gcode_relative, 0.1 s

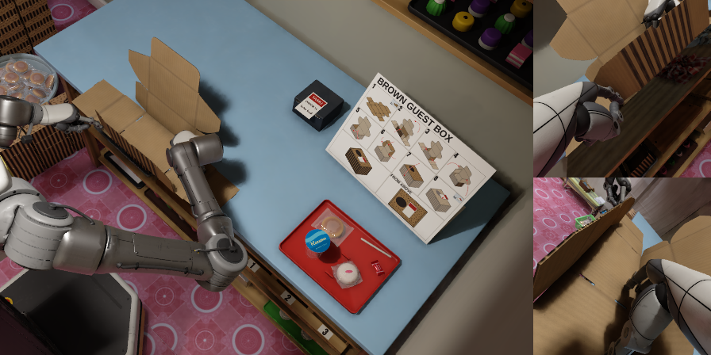R 573 -81 814, 18 2 -98, 4 100 3, 71, tips 9 -11 132, 16 106 136, 6 47 80, -11 43 71. L 405 223 801, 20 -13 -97, -93 30 -23, 0, tips 27 -85 102, 31 -118 131, 5 -44 70, -10 -41 64. Base. Camera 14 -765 2213, 42 29 -86, 67 -73 8

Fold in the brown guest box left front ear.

T1 G91 G1 X0.0 Y0.0 Z0.0 A0.0 B0.0 C0.0 S55.9
T1 M100 (index) 1.0 -0.6 0.3
T2 G91 G1 X11.5 Y-3.7 Z0.2 A-1.4 B0.9 C-1.3 S0.0
